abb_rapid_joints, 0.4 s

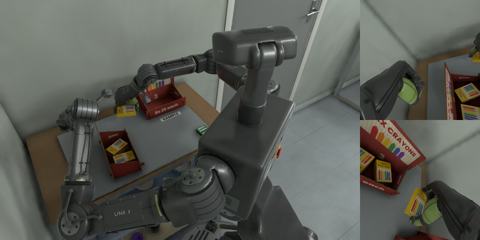R joints 82 36 -83 97 58 -63 19, 574 -100 131, 18 -19 -96, 74 67 1, 51, tips 15 4 124, 15 94 126, 6 44 63, -10 42 56, -22 42 51. L joints 64 36 -43 108 45 -91 47, 558 150 227, 13 -13 -98, -99 5 -14, 0, tips 21 -44 80, 17 -47 124, 6 -44 74, -10 -40 66, -22 -38 60. Torso joints 405. Base. Camera -108 555 902, 39 -63 -67, -85 -53 0
T_ROB_R: MoveAbsJ [82.0,35.8,-82.5,96.9,57.6,-62.6,19.1], vmax, fine, tool0;
T_ROB_R: g_MoveTo 50.9;
T_ROB_R: Set_thumb [15.3,3.5,124.5];
T_ROB_R: Set_index [15.2,94.3,126.3];
T_ROB_R: Set_middle [6.2,44.5,62.9];
T_ROB_R: Set_ring [-10.0,41.7,56.1];
T_ROB_R: Set_little [-21.8,41.7,51.0];
T_ROB_L: MoveAbsJ [64.3,35.8,-43.0,107.7,44.6,-90.6,47.4], vmax, fine, tool0;
T_ROB_L: g_MoveTo 0.0;
T_ROB_L: Set_thumb [21.0,-44.2,80.3];
T_ROB_L: Set_index [17.5,-47.1,124.3];
T_ROB_L: Set_middle [6.0,-43.9,74.2];
T_ROB_L: Set_ring [-9.9,-40.3,66.2];
T_ROB_L: Set_little [-22.0,-38.3,59.9];
Set_torso [404.9];
Set_base [0.0,0.0,0.0];

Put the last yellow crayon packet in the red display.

T_ROB_R: MoveAbsJ [82.1,30.6,-82.4,92.9,77.6,-54.4,-15.5], vmax, fine, tool0;
T_ROB_R: g_MoveTo 36.0;
T_ROB_R: Set_thumb [15.8,13.0,124.8];
T_ROB_R: Set_index [14.7,85.8,127.6];
T_ROB_R: Set_middle [6.2,44.5,62.8];
T_ROB_R: Set_ring [-10.5,42.1,55.7];
T_ROB_R: Set_little [-21.4,41.6,51.0];
T_ROB_L: Set_thumb [20.9,-44.3,80.4];
T_ROB_L: Set_index [17.3,-47.7,125.3];
T_ROB_L: Set_middle [6.0,-43.9,74.1];
T_ROB_L: Set_ring [-10.1,-39.6,66.9];
Set_base [0.1,0.1,0.0];
